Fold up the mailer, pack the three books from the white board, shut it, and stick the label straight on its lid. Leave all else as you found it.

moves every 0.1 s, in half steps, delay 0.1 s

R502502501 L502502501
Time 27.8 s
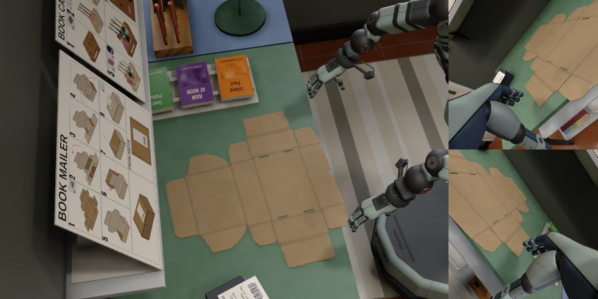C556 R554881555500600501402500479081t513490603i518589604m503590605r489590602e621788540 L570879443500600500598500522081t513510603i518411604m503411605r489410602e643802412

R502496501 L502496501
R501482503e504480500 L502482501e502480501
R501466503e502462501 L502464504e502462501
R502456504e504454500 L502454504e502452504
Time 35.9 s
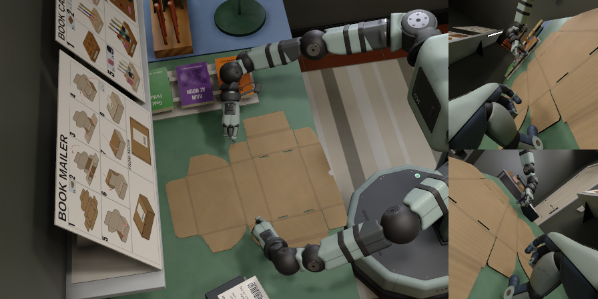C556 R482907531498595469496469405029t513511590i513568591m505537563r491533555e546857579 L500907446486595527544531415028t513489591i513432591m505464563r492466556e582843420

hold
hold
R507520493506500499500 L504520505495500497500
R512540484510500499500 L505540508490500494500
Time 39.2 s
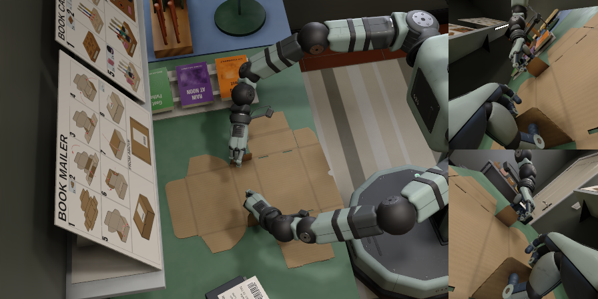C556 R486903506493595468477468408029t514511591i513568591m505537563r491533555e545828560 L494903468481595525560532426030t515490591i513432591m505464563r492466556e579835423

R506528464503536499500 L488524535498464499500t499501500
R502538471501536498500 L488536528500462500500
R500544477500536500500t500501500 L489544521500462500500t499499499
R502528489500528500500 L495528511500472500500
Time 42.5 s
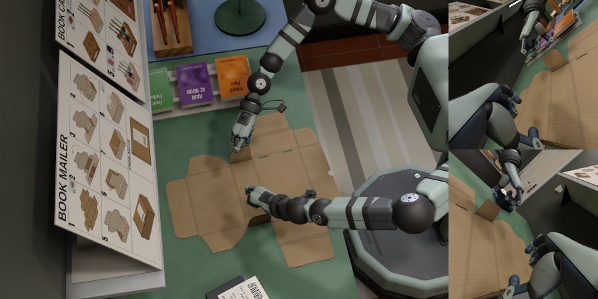C556 R492893512486595472457469415028t513511590i513568591m505537563r491533555e550815589 L498893466479596517573527437036t513494594i512427596m505464563r492466556e585823419

R598494532502492501500 L531506538484530488500t500510508i500491508
R601494531500492500500 L530504539482530487500t501510503i501491502
R601500522500498500500 L531506538482530487500t501508500i501494499
R602510506500510500500 L530506539482532487500t499505499
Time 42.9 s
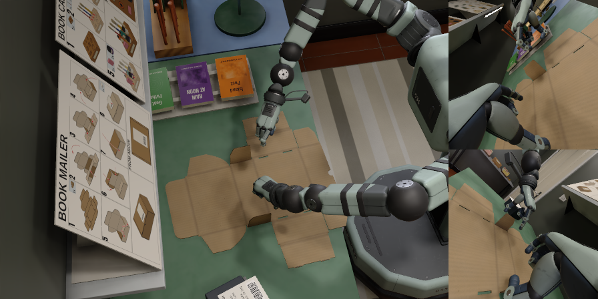C556 R509891518487595472461469413028t513511590i513568591m505537563r491533555e555809597 L503893472489599510561515422054t513505604i512415605m505464563r492466556e582819424

R599522488500522500500 L528516543484530488500
R594530473498530499500e490502482 L522532551486526489500t499501500
R591534467499536497500e475508452 L514548553489520491500
R590536464501538498500 L504556547494512494500
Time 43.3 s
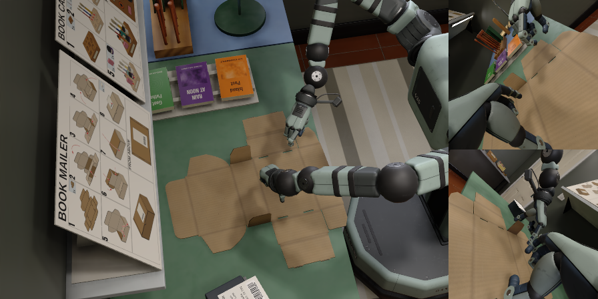C556 R533895515483595474446469421028t513511590i513568591m505537563r491533555e555809596 L510898483500600498541498409061t512511603i513411603m505464563r492466556e575818437

R578532468503532499500 L499546532
R553526479501524498500e487482396 L501524514
R533520485501516498500e502474401 L501506503e498508499
R527520491502514497500e517464384
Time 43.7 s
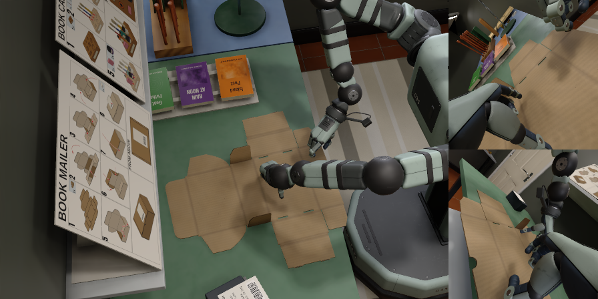C556 R546901510479596479430471434028t513511590i513568591m505537563r491533555e550807573 L509905489502600497538496408060t512510603i513411603m505464563r492466556e572822441

R526522492504514498500e532464360
R521522489503514495500e544476356
R513528487505516491500e544490379
R505532491508516491500
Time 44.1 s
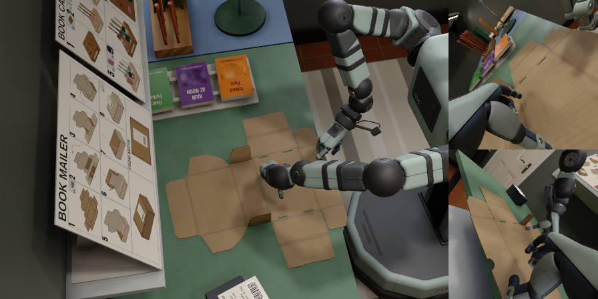C556 R550905508480596483425474439028t513511590i513568591m505537563r491533555e555804551 L509905489502600497538496408060t512510603i513411603m505464563r492466556e572822440

R502522497506510494500
R501508503
R502502504500502500500
hold
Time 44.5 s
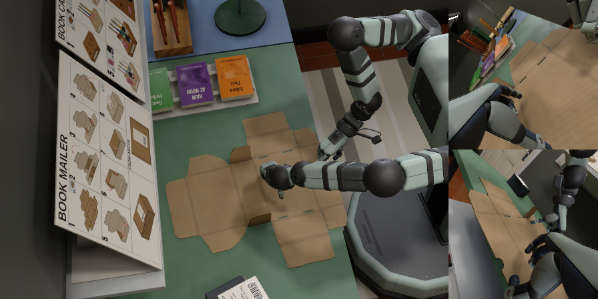C556 R551909507483598488420479444028t513511590i513568591m505537563r491533555e559805539 L509905489502600497538496408060t512510603i513411603m505464563r492466556e572822440

L503500499
hold
hold
hold
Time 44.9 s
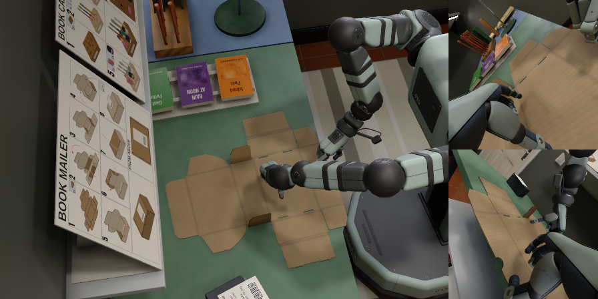C556 R551909507483598488420479444028t513511590i513568591m505537563r491533555e559805539 L509905489502600497538496408060t512510603i513411603m505464563r492466556e572822440

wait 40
R499520502502500497500 L500520500
R494538501505500491500 L500540500
R493542500 L500546500
R494530501502500497500 L500538500
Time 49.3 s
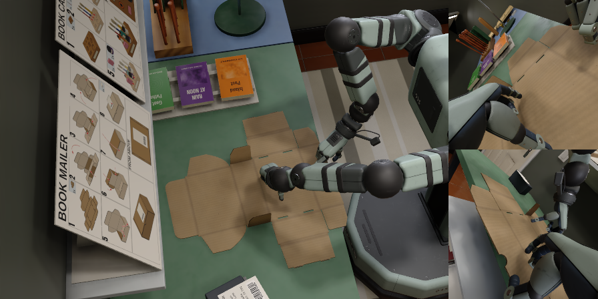C556 R550914508487599490419484444028t513511590i513568591m505537563r491533555e555810542 L509911488502600497538496408060t512510603i513411603m505464563r492466556e571827441

R494518499 L503532499
R488506497 L506532499
R485504498498500503500 L509532501
R482504498497500505500 L511532502
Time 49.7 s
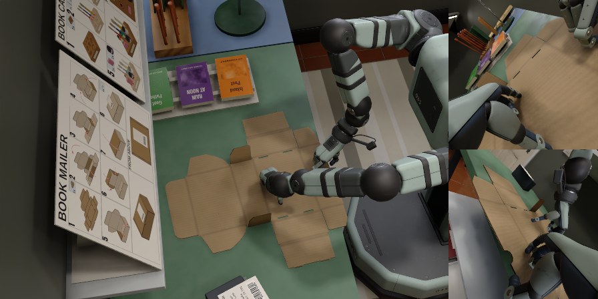C556 R549916507487599491419484444028t513511590i513568591m505537563r491533555e554811544 L509913488500600499538499408061t512510603i513410603m505464563r492466556e571829441

R485504498497500505500 L512530503
R482500498497500505500t499500500 L515530502t502500500
R484500499497500505500 Lt503500500i502502501
Rt498503500 L512530503t505500500i504503501
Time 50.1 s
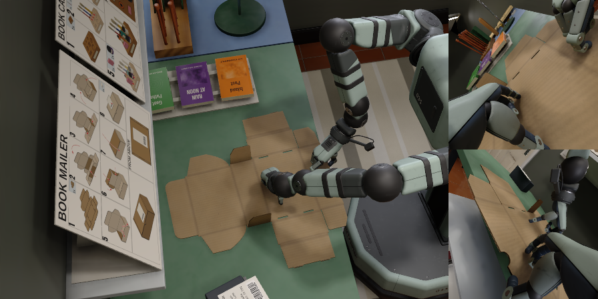C556 R547916507484598489419481444031t515509591i513568591m505537563r491533555e553812545 L510914488499600499539499408061t509511603i510410603m505464563r492466556e571829440

Rt496504499 Lt507500501i505504502
Rt496505499 Li505506503
R489502498t495506499 Lt508499501i506508503
Rt494506499 Li506509503
Rt494507498 Lt508498501i506510503
Rt494507498 Lt508498501i506512504
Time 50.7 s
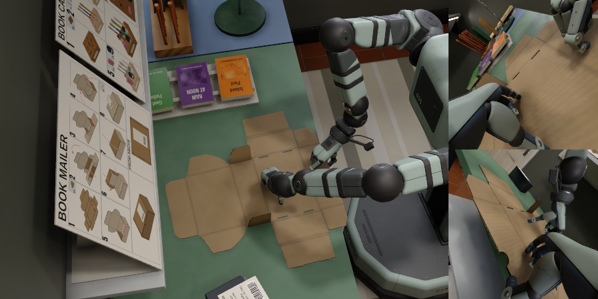C556 R547916507484598489419480444031t515509591i513568591m505537563r491533555e553812545 L509913489498600499539500408062t511512603i511411603m505464563r492466556e571829440

Rt493507498 Li507513504
Rt493507498 Lt508497501i507514504
hold
R485500498498500503500t493507497
R487498499492502514500t492508497e494512501 Lt507496501
R488496500483502525500e478550510
R492494498480500528500e450604558 Li506514503
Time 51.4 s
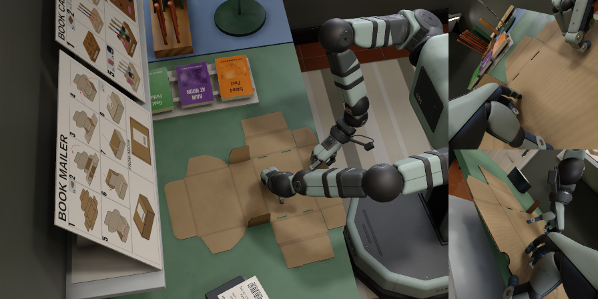C556 R546916507478596485420474446028t513512590i513568591m505537563r491533555e551818545 L509913489498600499539500408061t514512603i512412604m505464563r492466556e571829440

R490492501480500528500e446640610
R487490506482502529500t495505498e467628611 Lt506496501
R487488506482502529500e490584569 Lt504496501
R487484502485500524500e500538531
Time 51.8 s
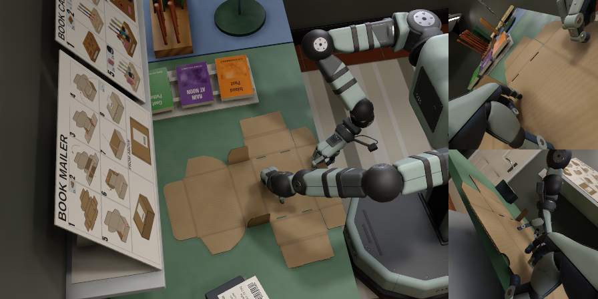C556 R547915507464590474426456449028t513512590i513568591m505537563r491533555e544841562 L509913489498600499539500408060t516511603i513413604m505464563r492466556e571828440

R487476499492498514500e498498518
R479468496t494505497e498470515 Lt502496500
R474462493500500500500e498452515
R461460490506506494500t496503499e498448529 Li505512503
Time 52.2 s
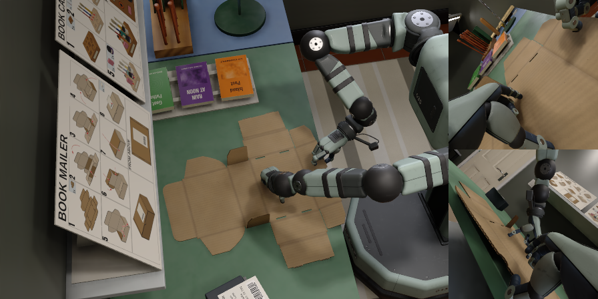C556 R545909507456584469431446452027t511513590i513568591m505537563r491533555e543844569 L509913489498600499540500408059t515510603i513413604m505464563r492466556e571829440

R449464487510512487500e499478556 Lt501497500
R437474496510516483500t497503499e503494556 Lt499497500
R430484511510516483500t497502499e503474537 Lt503498500
R426496518509518485500 Lt500498500
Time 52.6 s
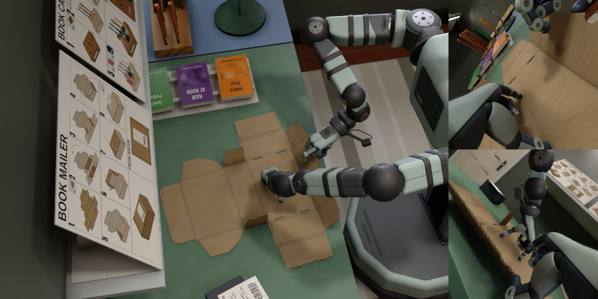C556 R536902507463590479421457456026t511513590i513568591m505537563r491533555e544841580 L510913489498600499540500408057t512508602i513412604m505464563r492466556e571829440

R431500521507516485500t498501500
R433506525505516489500t499500500 Lt500497501i504513503
R434512527502516492500t499500500
R438520528501516494500t499500500
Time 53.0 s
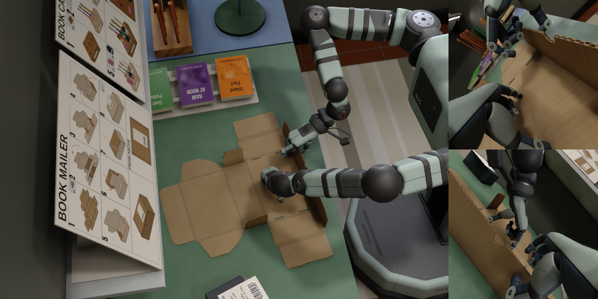C556 R524903510469594487413467463027t511513590i513568591m505537563r491533555e545837584 L509913489499600499540500408058t513508602i514413604m505464563r492466556e571828440

R448524527501516498500t499500500 Lt503498500i504513503
R469516523500506500500 Lt504498500i503513503
R494502517500492500500t499500500
R512492522499480502500
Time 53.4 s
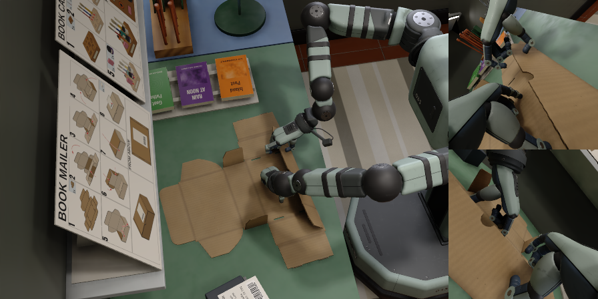C556 R514906516471595490409470470028t512512590i513568591m505537563r491533555e546837590 L509913489499600499539499408058t513509602i514413604m505464563r492466556e571828440

R523488528500472504500
R527488536498468508500t499500500
R527490540494468510500t501500500
R528494543491468511500
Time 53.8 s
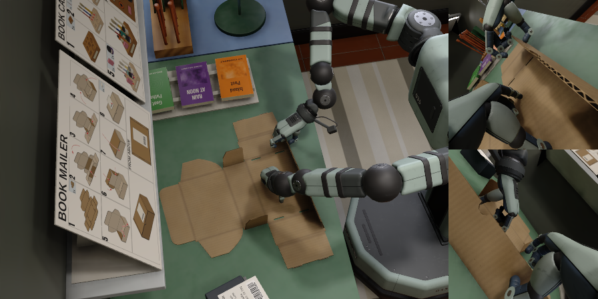C556 R520903522471594484418467453029t512511590i513568591m505537563r491533555e555836609 L509913489499600499539500408058t514509602i514413604m505464563r492466556e571828440

R528498543492468509500 Li503513503
R530504539492470509500
R530510535492470509500
R529512529492472509500 Li503512503
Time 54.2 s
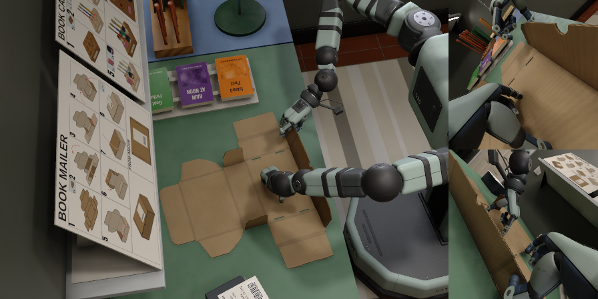C556 R525902529470591473430459441029t513511590i513568591m505537563r491533555e565840622 L509913489499600499539500408058t513509602i513413604m505464563r492466556e571828440

R526510526493476507500
R518508516497484505500
R507506507 Li502512503
hold
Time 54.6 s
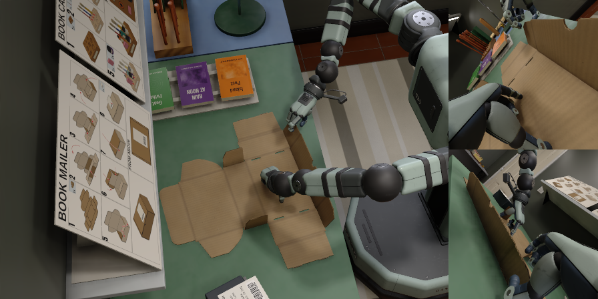C556 R531903534470588464444453432028t513511590i513568591m505537563r491533555e575843630 L509913489499600499539500408058t513509602i513413604m505464563r492466556e571828440

hold
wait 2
R499504497
R498506496
hold
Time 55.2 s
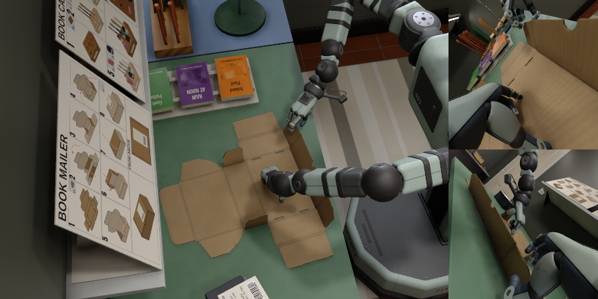C556 R530904534470588464444453432028t513511590i513568591m505537563r491533555e575843630 L509913489499600499539500408058t513509602i513413604m505464563r492466556e571828440

hold
hold
hold
Li503512503
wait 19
Li504512503
hold
hold
hold
hold
hold
hold
hold
hold
hold
Li503512503
hold
hold
hold
hold
hold
hold
hold
hold
hold
hold
hold
R488500497493492503500 L509534501
R475500494489484507500 L505534503
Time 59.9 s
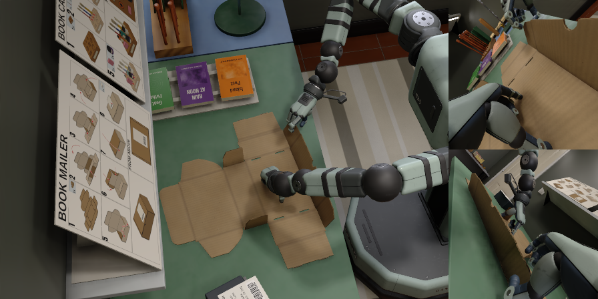C556 R529904534470587462446451431028t513511590i513568591m505537563r491533555e574843630 L509913489499600499539500408057t514509602i513414605m505464563r492466556e571829440

R466500493485478509500 L506534501i502511502
R459496491484474511500
R453490481490470505500 L508536498t500498500
R454486467500468500500e463484468
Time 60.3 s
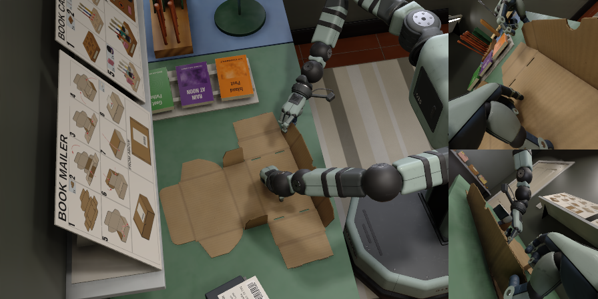C556 R523902532472581449460442429029t513511590i513568591m505537563r491533555e572843628 L509913490499600500538501408056t516509602i514416605m505464563r492466556e571829440

R462486451512470496500
R478488440519472493500 Li501508502
R497490432523474493500
R514496431525474494500 Lt499498501
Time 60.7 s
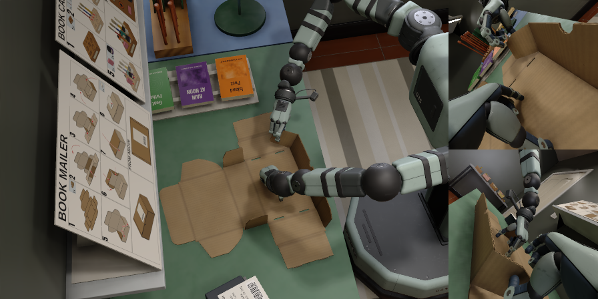C556 R517899520487588454477452415029t513511591i513568591m505537563r491533555e559837616 L509913490499600501538501408055t516508602i514417606m505464563r492466556e571829441

R528504440525474494500 Li500508501
R536510449526474495500
R543518461525474497500 Lt499498500i500507501
R546524467524474499500 Lt499498500
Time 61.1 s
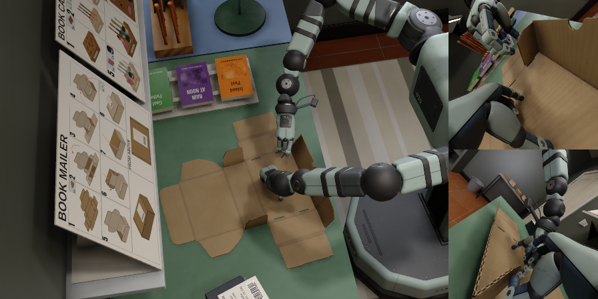C556 R523900511497595468492468406029t513511590i513568591m505537563r491533555e553831606 L509913490499600500538501408055t516508603i513417605m505464563r492466556e571829441

R549530478520478498500t501500500
R541528487514484499500
R507508500502496501500 Li500508501
R468486511490510501500e510506525
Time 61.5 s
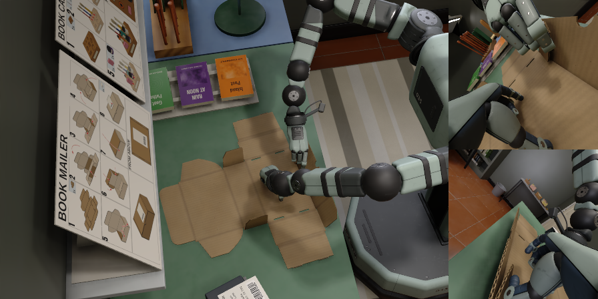C556 R532905507501598479505479402029t513511590i513568591m505537563r491533555e549827597 L509913490499600500538501408055t515508603i513417605m505464563r492466556e571829441

R447478526482520498500
R445480536479524499500t500499500 Li500509502
R450484547477528502500
R456488553477528502500
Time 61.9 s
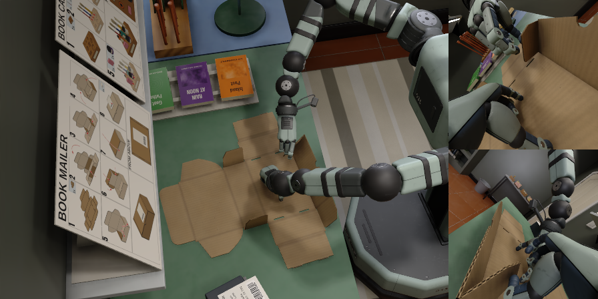C556 R521900514495594466489465407029t513511591i513568591m505537563r491533555e554831608 L509913490499600500538501407055t515508603i513417605m505464563r492466556e571829441

R454496559485524502500 L508536495
R444502564492522502500
R435508563498520499500
R426512563504516498500t500501500
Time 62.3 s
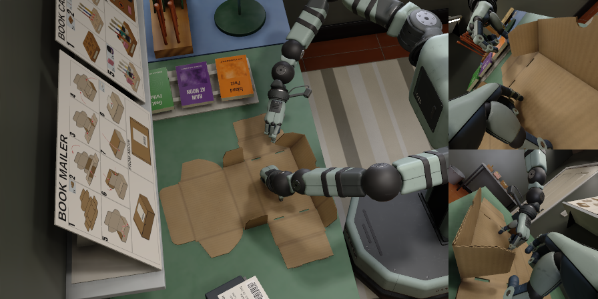C556 R512898525489591460476458413029t513510591i513568591m505537563r491533555e559834615 L509913490499600500538501407055t515508603i513417605m505464563r492466556e571829441

R426516563508514498500
R430522565512514500500 Li501508501
R445530570516510501500e500498500
R458536575522508502500e504496505
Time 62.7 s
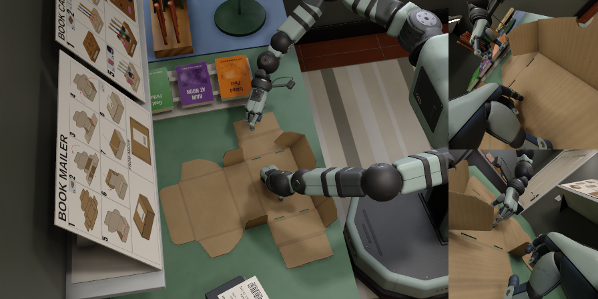C556 R496903541485594469466466412028t513511591i513568591m505537563r491533555e559834615 L509913490499600500538501407055t515508603i513417605m505464563r492466556e571829441

R471536567522506502500
R479530553520504503500
R488520530512502500500
hold
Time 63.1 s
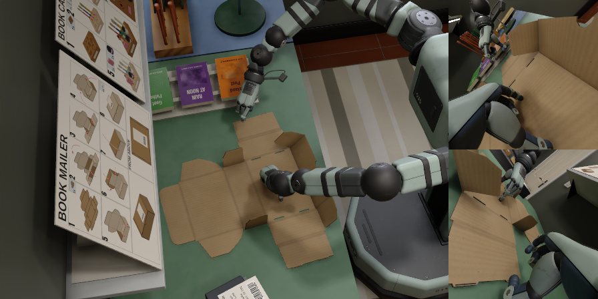C556 R492908553483597482463477410028t513511591i513568591m505537563r491533555e559834615 L509913490499600500538501408055t515508603i513417605m505464563r492466556e571829441

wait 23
Li501508502
hold
hold
hold
hold
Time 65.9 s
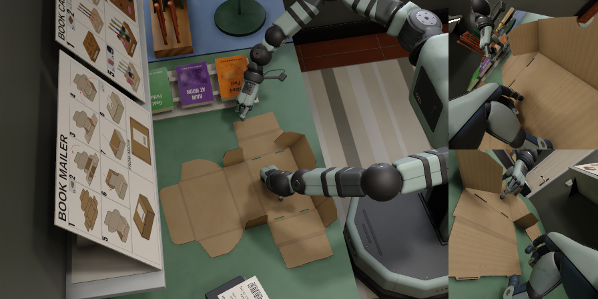C556 R491909553484597482463477410028t513511591i513568591m505537563r491533555e559834615 L509913490499600500538501408055t515508603i513417605m505464563r492466556e571829441

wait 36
R497524498503500499500
R498544496
R498546496503500499500
R499534494
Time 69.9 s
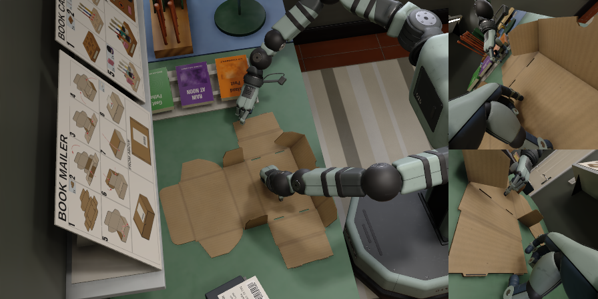C556 R491915553484597484463479410028t513511591i513568591m505537563r491533555e557836613 L509913490499600500538501408055t515508603i513417605m505464563r492466556e571829441

R501518491
R504510486
R504510482t501499500 L507536497
R504508482498500499500t501499500 L504536500
